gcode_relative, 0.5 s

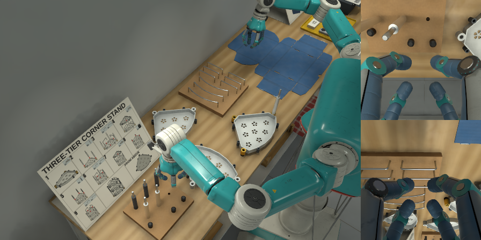R 478 -349 199, 6 30 -95, -57 79 22, 25, tips 0 -19 123, 19 0 123, 0 19 123, -19 0 123. L 493 438 207, 0 1 -100, 53 -85 -1, 34, tips 0 24 123, 23 0 123, 0 -24 123, -24 0 123. Camera 202 988 1268, 27 -57 -77, -90 -43 0

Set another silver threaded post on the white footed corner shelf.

T1 G91 G1 X0.7 Y0.0 Z0.0 A0.0 B0.0 C0.0 S25.2
T2 G91 G1 X39.2 Y31.8 Z-6.5 A0.3 B0.3 C0.1 S34.1
